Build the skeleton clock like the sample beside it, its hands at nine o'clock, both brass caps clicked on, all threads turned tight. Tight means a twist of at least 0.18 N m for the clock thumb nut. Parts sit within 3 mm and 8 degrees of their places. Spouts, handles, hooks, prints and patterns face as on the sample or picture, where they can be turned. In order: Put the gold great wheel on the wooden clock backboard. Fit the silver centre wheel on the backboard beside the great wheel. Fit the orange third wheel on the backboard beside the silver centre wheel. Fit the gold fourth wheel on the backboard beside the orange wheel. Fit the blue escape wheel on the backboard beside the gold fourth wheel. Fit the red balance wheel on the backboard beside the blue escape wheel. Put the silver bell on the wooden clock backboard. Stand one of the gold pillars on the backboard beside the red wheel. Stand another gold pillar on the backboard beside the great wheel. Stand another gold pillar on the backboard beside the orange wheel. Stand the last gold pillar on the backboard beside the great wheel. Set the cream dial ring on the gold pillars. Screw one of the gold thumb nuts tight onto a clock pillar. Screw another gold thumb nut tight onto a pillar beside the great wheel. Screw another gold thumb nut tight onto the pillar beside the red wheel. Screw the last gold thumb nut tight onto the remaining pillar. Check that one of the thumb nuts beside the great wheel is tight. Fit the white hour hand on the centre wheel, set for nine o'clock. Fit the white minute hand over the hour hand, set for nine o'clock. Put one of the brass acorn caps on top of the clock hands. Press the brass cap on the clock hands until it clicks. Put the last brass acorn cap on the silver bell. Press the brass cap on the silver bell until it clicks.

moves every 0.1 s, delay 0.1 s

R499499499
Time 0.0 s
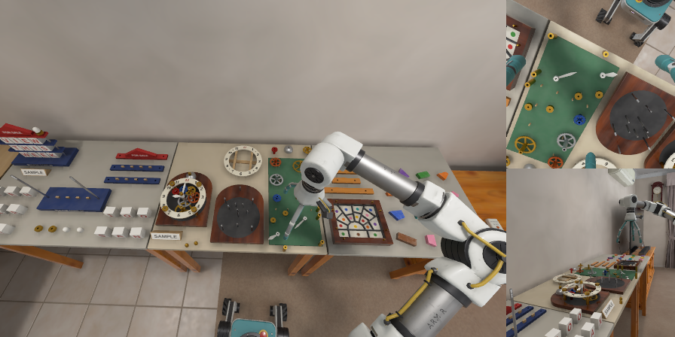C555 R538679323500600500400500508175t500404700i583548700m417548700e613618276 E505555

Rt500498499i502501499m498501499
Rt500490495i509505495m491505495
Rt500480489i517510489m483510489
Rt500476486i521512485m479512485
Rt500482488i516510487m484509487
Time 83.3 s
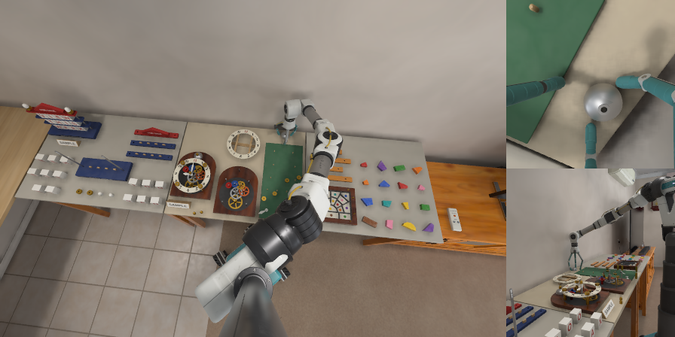C567 R549805429500600499510501599073t500457699i537521700m463522699e571693351 E461567

Ri497498501m503498501
Ri496498501m503498501
Ri495498500m503498501
Ri495497500m504498501
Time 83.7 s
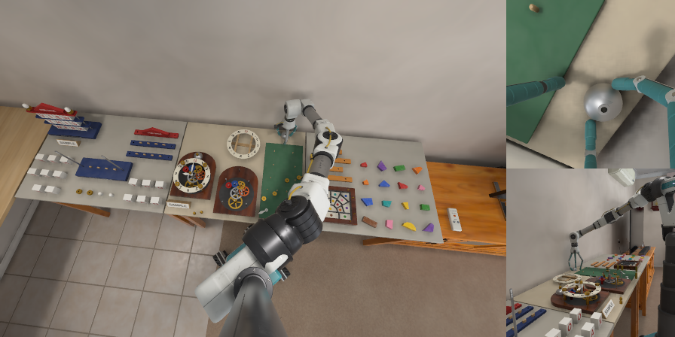C567 R549805429500600499510501599065t500457699i531518701m468518700e571693351 E461567

Ri495497500m505497500
Ri495497500m505497500
Rm506498500
Ri495499500
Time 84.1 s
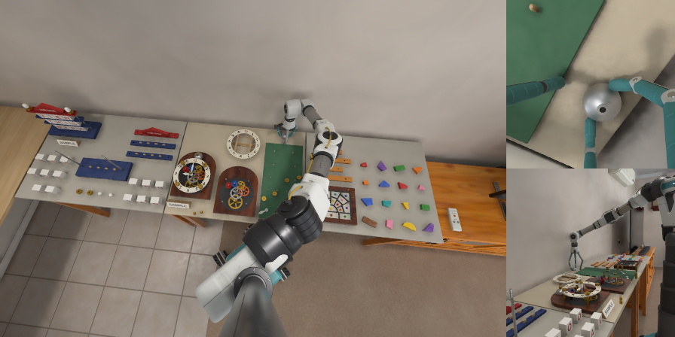C567 R549805429500600499510501599061t500457699i529515701m469516701e571693351 E461567

Rt500499500i495500500m505500500
hold
R500498498
R500493497
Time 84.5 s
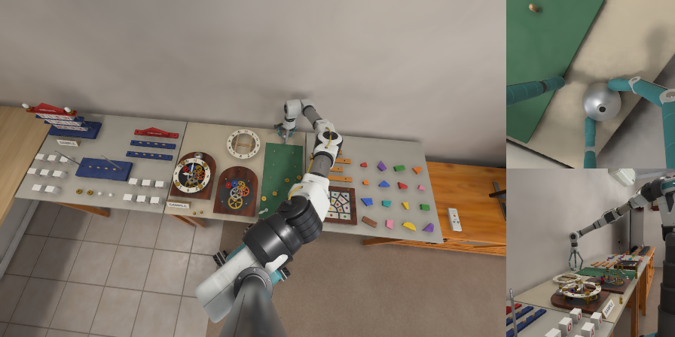C567 R549805429500600500510500599062t500456699i529515702m470517702e571693351 E461567

R499488494
R497482483
R495481468
R493485452
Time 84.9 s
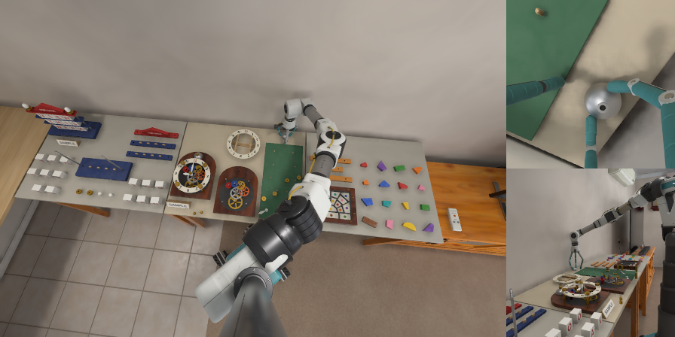C567 R548801426501600500510500599057t500456699i525515701m474516702e578688349 E461567

R491493442
R491504448
R493512462
R496511479
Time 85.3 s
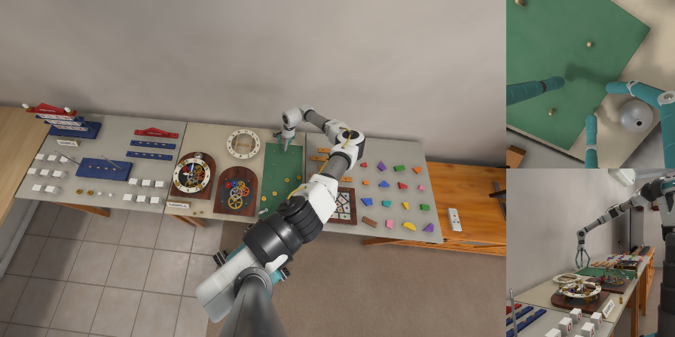C567 R546799410501600501510499600056t500456699i525515701m474516701e588681345 E461567

R498506490
hold
hold
hold
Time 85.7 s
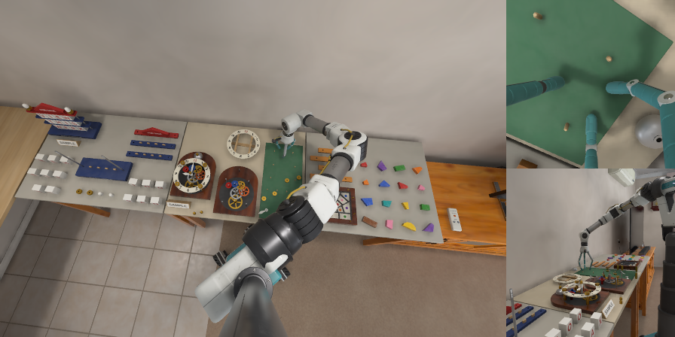C567 R545803405500600500510500599056t500456699i525515701m474516701e589681344 E461567

hold
hold
hold
R499499500
hold
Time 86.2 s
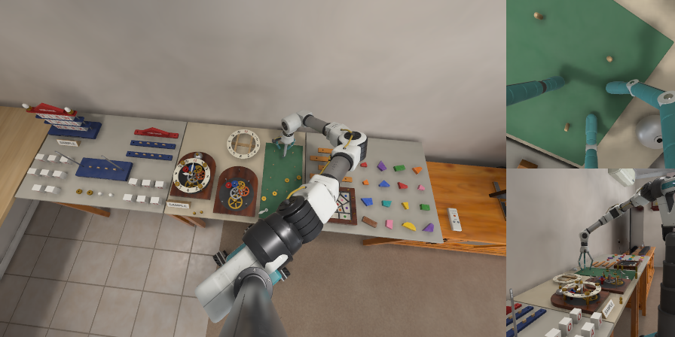C567 R545803405500600500510500599056t500456699i525515701m474516701e589681344 E461567

hold
R500498498
hold
hold
Rt500504500i510505498m491504498
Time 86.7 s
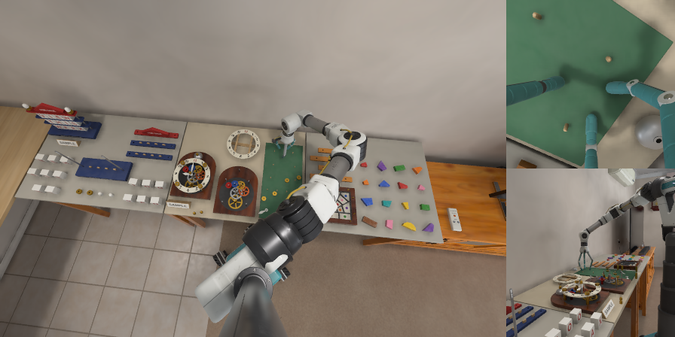C567 R545803405500600500510500599056t500456699i525515701m474516701e589681344 E461567

Rt500499500i514507498m487506498
Rt500499500
hold
hold
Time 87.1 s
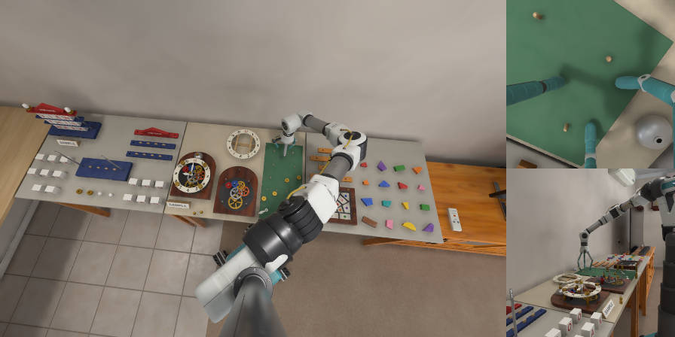C567 R545803405500600500510500599076t500456699i538522700m461522700e589681344 E461567

hold
R500494499
R500487499
R500480500
R500476502
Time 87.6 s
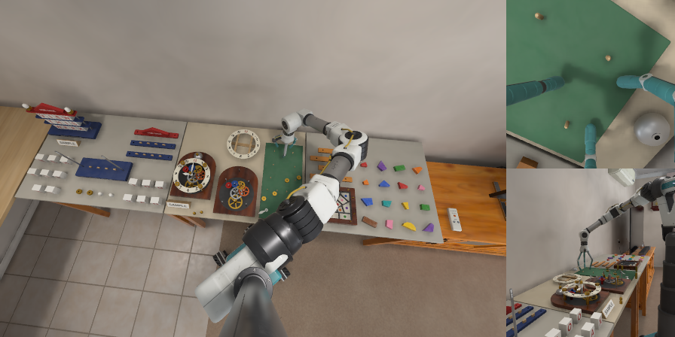C567 R545801405500600500510500600076t500456699i538522699m461522700e589680344 E461567

R500477506
R501482512
R501488512
R501494507
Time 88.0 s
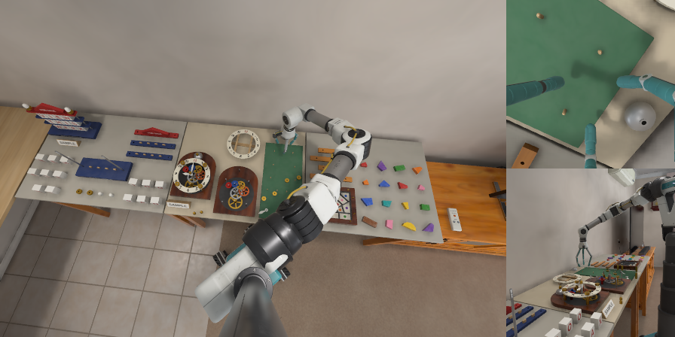C567 R545793409500600500510500599076t500456699i539522699m461522700e590677344 E461567

R500497502
hold
hold
hold
R500491503501505500500i499500500m501500500
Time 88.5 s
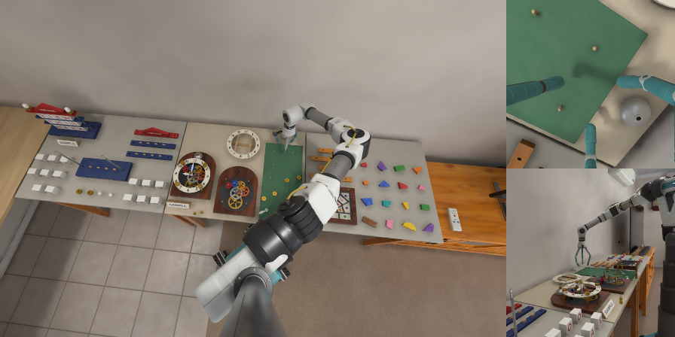C567 R545793410500600500510500599076t500456699i539522699m461522700e590677344 E461567

R501485510501510500500t500505499i494496499m506496499
R504485524502518501500t500502500i498499500m502499500
R506492536502523501500t500502500i498498500m502498500
R507500544502527500500t500506500i493496499m507496499
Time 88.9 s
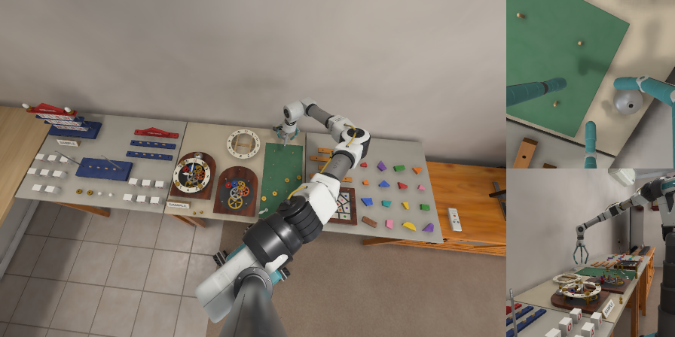C567 R546789416500600501525499597069t500458699i535520699m465520699e589677345 E461567

R507505544502528500500t500501500i499500500m501500500
R505510535502523500500i501501500
R504512523502517500500i504502501m496502501
R502509511502510499500
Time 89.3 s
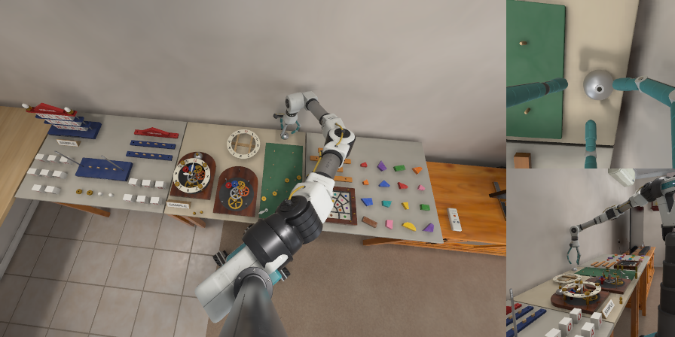C567 R549793431500600502555498583067t500460699i534520699m466520699e577686350 E461567

hold
hold
hold
R500508499501503500500
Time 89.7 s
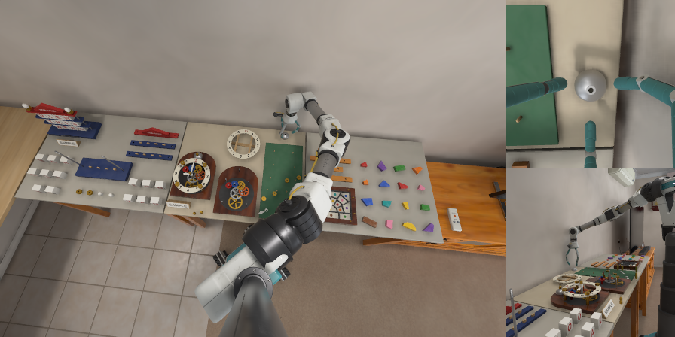C567 R549794433501600504559497581068t500459699i535520700m465520700e576687351 E461567

R500518499501506501500
R500525499
R500525499500503500500
R500521499
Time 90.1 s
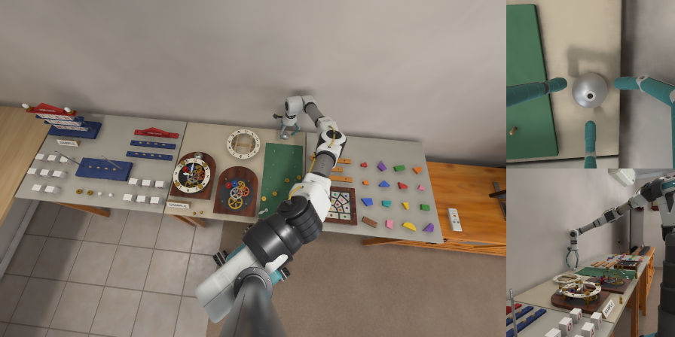C567 R549801433500600504563497578068t500459699i535520700m465520700e573690351 E461567

R500515499
R500507499501501500500
hold
hold
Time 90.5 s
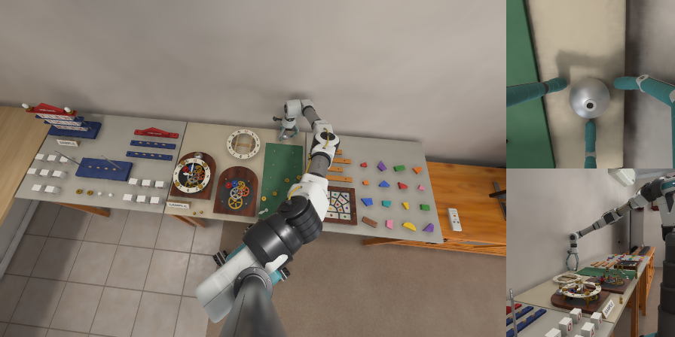C567 R549807434500600504564497577068t500459699i535520700m465520700e569694351 E461567

hold
hold
hold
R500497497
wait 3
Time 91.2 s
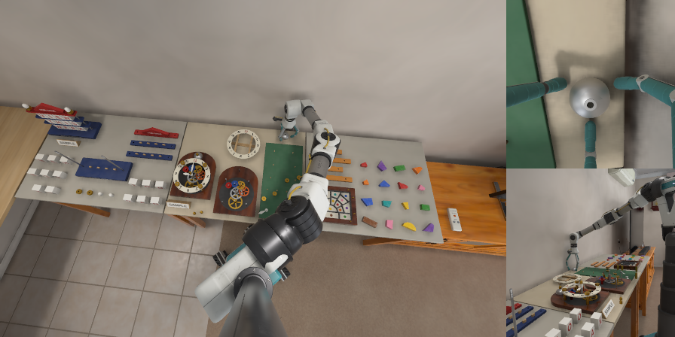C567 R549806434500600504564497577068t500459699i535520700m465520700e569694351 E461567

Rt500502500i497499500m503499500
Rt500505500i496498500m505498500
Ri496498500
Rt500504500i496497500m504497500
Rt500504500i496497500m504497500
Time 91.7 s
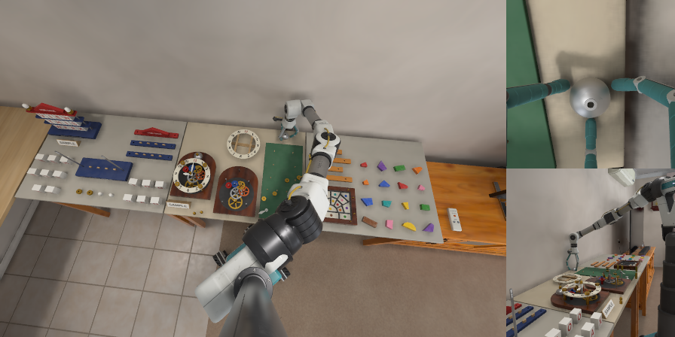C567 R549806434500600504564497577058t500464699i531518700m470518700e569694351 E461567

Rt500504500i496497500m504497500
Rt500504500i495498500m505497500
Rt500504500i495498500m505497500
Rt500499500i495498500m501500500
Rt500503500i496497499m505497499
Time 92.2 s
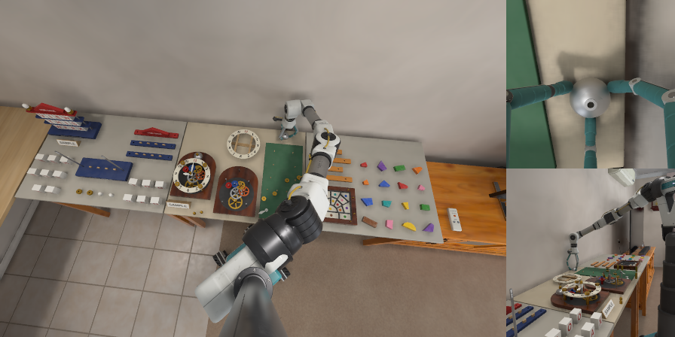C567 R549806434500600504564497577049t500468699i526515700m474515700e569694351 E461567

Rt500505499i493495498m508496498
Rt500506499i494496498
hold
hold
R499490497t500509498i488493497m512493497
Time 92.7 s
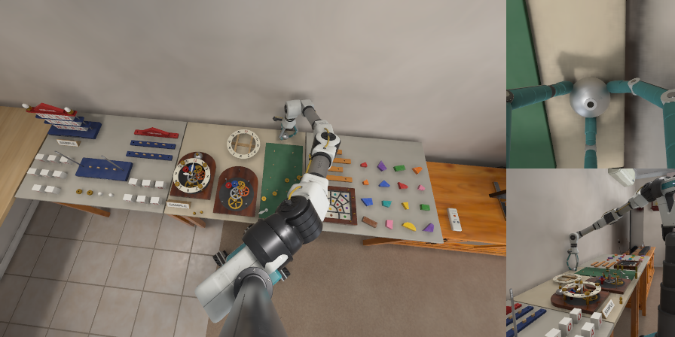C567 R549806434500600504564497577048t500469699i526515700m475515700e569694351 E461567

R495483494t500515496i481489494m518489494
R485476485i480489494m519488494
R473475474
R462478464i481488494
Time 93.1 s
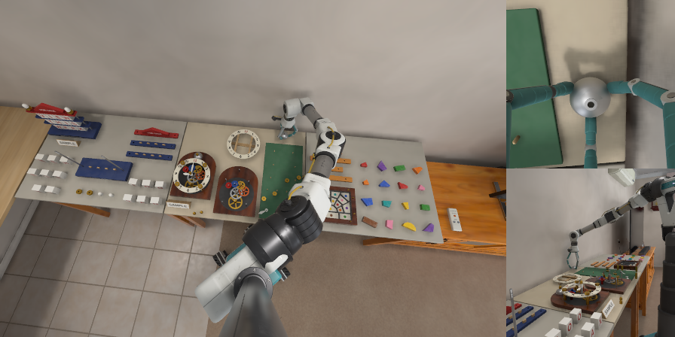C567 R546801431500600504564496577046t500470699i525515699m476514699e573691350 E461567

R456481459
R453485456
R452487456
R452489456
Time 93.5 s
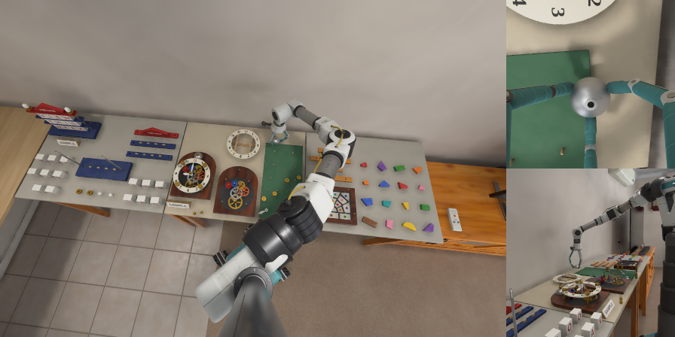C567 R528795415501600505564496577046t500470699i525515699m476514699e581685348 E461567

R452489456
R452489456
R452489456
R452489457
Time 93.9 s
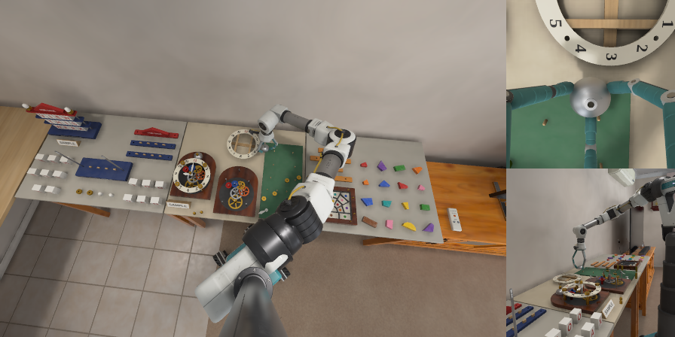C567 R511791399500600505564496577046t500470699i525515699m476514699e580685349 E461567

R452489457
R452489456
R453490456
R453491456
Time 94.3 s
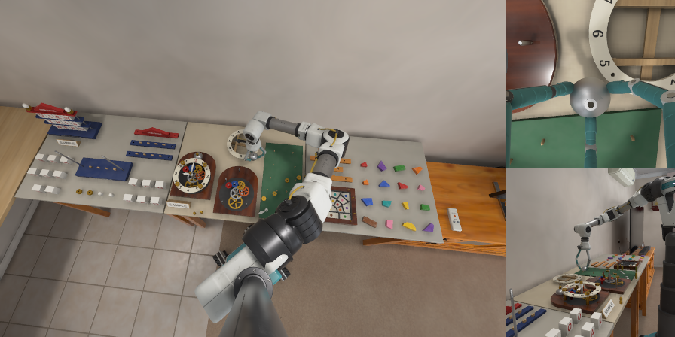C567 R494788384500600505564496577046t500470699i525515699m476514699e574690351 E461567

R455493458
R462498465
R472502474
R483503484
